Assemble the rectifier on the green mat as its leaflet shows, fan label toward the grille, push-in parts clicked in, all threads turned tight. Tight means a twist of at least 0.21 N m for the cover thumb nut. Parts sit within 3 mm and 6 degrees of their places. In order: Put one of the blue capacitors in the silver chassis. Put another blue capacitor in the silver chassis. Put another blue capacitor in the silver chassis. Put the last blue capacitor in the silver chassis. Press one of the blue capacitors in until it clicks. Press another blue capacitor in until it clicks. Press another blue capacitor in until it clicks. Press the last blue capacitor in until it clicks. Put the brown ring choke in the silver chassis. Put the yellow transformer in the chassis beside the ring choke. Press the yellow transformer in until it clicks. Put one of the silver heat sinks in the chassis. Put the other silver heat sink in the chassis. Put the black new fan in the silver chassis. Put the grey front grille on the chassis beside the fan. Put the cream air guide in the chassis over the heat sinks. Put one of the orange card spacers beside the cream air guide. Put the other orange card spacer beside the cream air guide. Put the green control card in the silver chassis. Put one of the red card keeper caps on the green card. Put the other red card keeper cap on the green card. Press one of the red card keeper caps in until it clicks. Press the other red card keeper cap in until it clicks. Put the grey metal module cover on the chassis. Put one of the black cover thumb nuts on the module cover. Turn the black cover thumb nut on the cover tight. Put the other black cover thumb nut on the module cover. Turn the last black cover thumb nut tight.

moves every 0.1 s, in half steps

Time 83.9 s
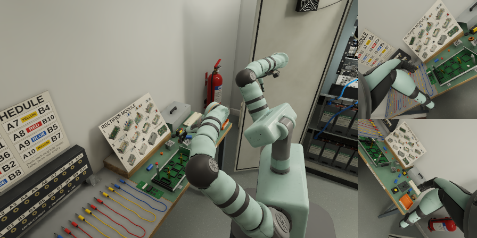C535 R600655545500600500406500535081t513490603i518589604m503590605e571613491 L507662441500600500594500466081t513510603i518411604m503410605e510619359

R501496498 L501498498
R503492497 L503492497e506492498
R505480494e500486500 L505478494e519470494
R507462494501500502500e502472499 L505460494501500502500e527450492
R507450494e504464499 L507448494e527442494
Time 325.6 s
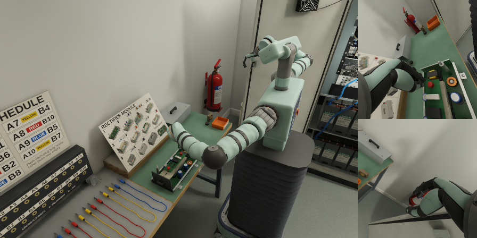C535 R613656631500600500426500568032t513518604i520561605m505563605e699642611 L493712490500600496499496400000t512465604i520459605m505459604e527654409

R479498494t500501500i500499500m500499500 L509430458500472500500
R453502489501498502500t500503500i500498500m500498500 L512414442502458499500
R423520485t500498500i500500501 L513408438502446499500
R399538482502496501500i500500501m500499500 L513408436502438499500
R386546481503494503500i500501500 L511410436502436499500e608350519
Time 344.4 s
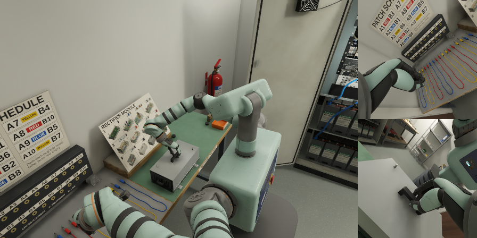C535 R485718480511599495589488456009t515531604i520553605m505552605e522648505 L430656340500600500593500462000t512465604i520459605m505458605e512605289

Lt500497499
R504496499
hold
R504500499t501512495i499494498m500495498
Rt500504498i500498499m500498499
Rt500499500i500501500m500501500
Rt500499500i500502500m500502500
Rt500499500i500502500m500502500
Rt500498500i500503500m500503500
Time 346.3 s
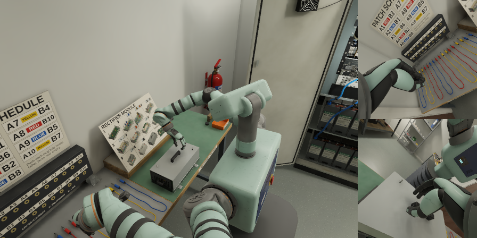C535 R493714496508599493572489431032t513517604i520562605m505561605e535646515 L430656340500600500593500462000t512465604i520459605m505458605e512605289

R556508600502568501500
R552510591502570501500
R547508584502572501500
R546506578502572501500
R545506576504570501500
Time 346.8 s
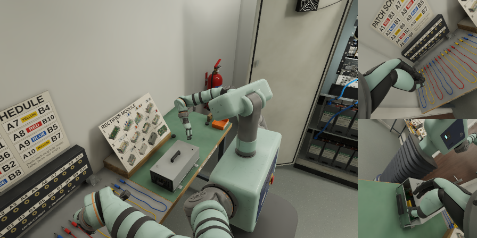C535 R505717521501600492512492401033t513517604i520562605m505561605e560649524 L430656341500600500593500462000t512465604i520459605m505458605e512605289

R543508575504572499500
R542508573502572499500
R540506572502570499500
R540506572504570499500
R542506571504572499500
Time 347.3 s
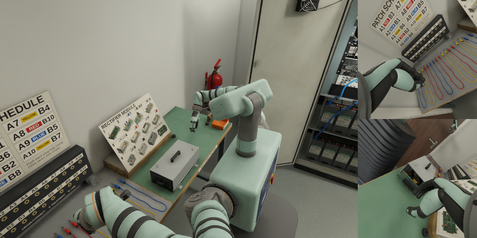C535 R516719542498600495446495416033t513517604i520562605m505561605e579650526 L430656341500600500593500462000t512465604i520459605m505458605e512605289

R542506571504572499500
R540506574504570499500
R543506575504570499500
R544506579503572497500
R545508583501572498500
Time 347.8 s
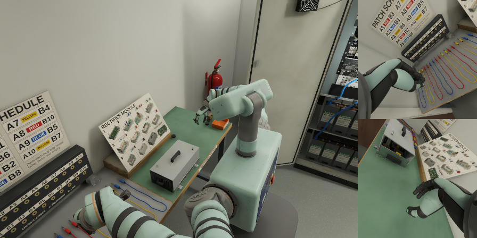C535 R528722564498600499405498469033t513517604i520562605m505561605e591649524 L430656341500600500593500462000t512465604i520459605m505458605e512605289

R549514588501572498500
R550522592501570498500
R545532585501560498500
R540540572501548498500
R527540548501532498500
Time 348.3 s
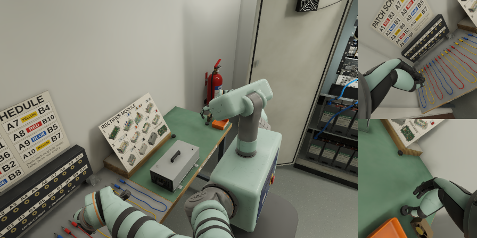C535 R539729585499600499402499522033t513517604i520562605m505561605e591655524 L431656341500600500593500462000t512465604i520459605m505458605e512605289

R514534527501516498500
R505520511502506499500
R500504500502502499500
hold
hold
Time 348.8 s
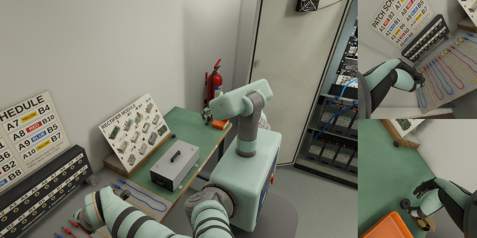C535 R541735589500600499405500530033t513517604i520562605m505561605e588659524 L430656341500600500593500462000t512465604i520459605m505458605e512605289

hold
hold
R499496498
R497496497
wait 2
R501518496
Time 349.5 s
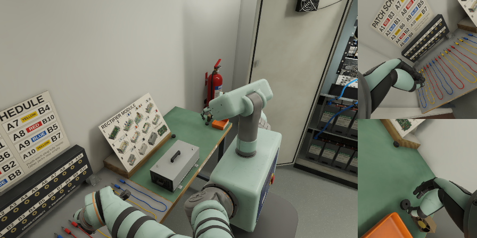C535 R540735589500600500405500530033t513517604i520562605m505561605e588659524 L430656341500600500593500462000t512465604i520459605m505458605e512605289

R501538496
R501540498
R501532498
R501516498
R502502499502500499500
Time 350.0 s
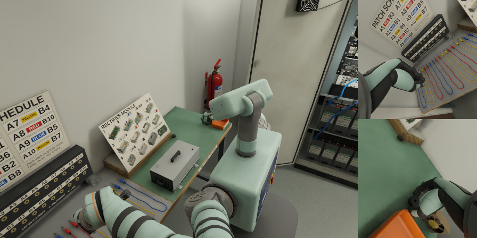C535 R540744589500600499404500530033t513517604i520562605m505561605e585667524 L430656341500600500593500462000t512465604i520459605m505458605e512605289

hold
hold
Rt500502500i500497500m500498500
R499496498t500504500i500495500m500496500
hold
Rt500503500i500495500m500496500
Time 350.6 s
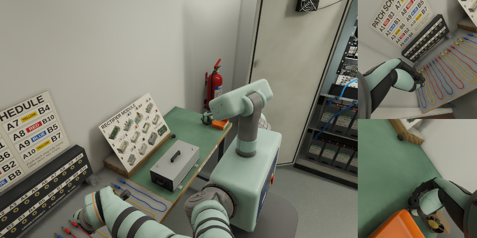C535 R540744589500600500404500529026t513520604i520558605m505558605e585667524 L430656341500600500593500462000t512465604i520459605m505458605e512605289

Rt500502500i500495500m500496500
Rt500498500i500495500m500496500
Rt500499500i500499500m500501500
Rt501508499i499497499m500498499
Rt502517496i499495498m500495498
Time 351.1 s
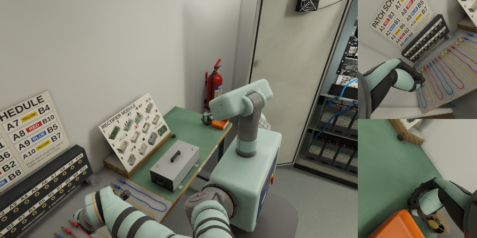C535 R540744589500600500404500529023t513519604i520554605m505556605e585667524 L430656341500600500593500462000t512465604i520459605m505458605e512605289

Rt502521494i499492497m500492497
R501494498t501518495i499490497m500492497
R501478498t501518495i498489497m500491497
R501466498
R501472498
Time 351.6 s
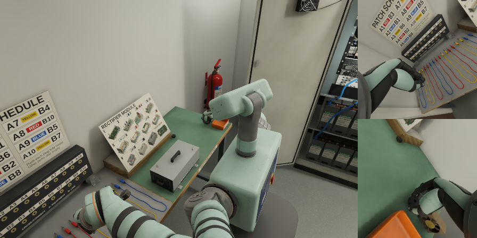C535 R540741589500600500404500530020t512522604i520555605m506555605e586664524 L430656341500600500593500462000t512465604i520459605m505458605e512605289

hold
hold
hold
R500492500 L501494498
R499478498501500502500e498482499 L501480498e501484498
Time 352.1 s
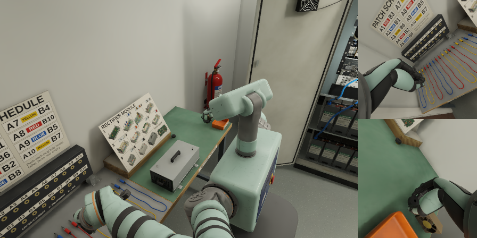C535 R540739589500600500404500530020t512522604i520555605m506555605e587663524 L431655341500600500593500462000t512465604i520459605m505458605e512605289

R501462498e497468497 L503464495e502462499
R501448498e501462496 L503452495e502448501
R503448495e503462495 L503450495e501450502
R501452498t503518495e501462496 L501452498e500452500
R499458498e495466497 L499460498e498454499
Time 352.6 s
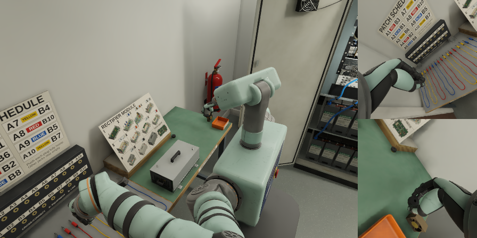C535 R540726589499600500404499530020t513522604i520555605m506555605e587652523 L431642340500600500593500462000t512465604i520459605m505458605e513593290

R499458498e497466497 L498460499e498454499
R499458498e497466497 L498460499e498454501
R499460498e495468497 L499462498e498456501
R501468498e493474496 L501468498e498456501
R501480498e491486496 L501480498e498464501
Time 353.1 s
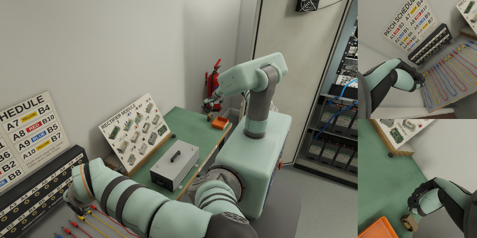C535 R540716589499600500404499529020t513522604i520555605m506555605e586643522 L431632341500600500593500462000t512465604i520459605m505458605e512581290

hold
hold
hold
L499496498
hold
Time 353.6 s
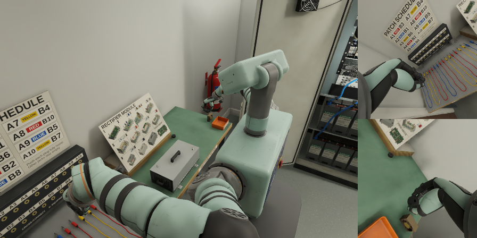C535 R540717589500600500404499529020t513522604i520555605m506555605e585643522 L430633341500600500593500462000t512465604i520459605m505458605e512579290

R499484490500494500500
R494466479500486500500
R488462458500468500500
R479474433500446500500
R475484422500432500500
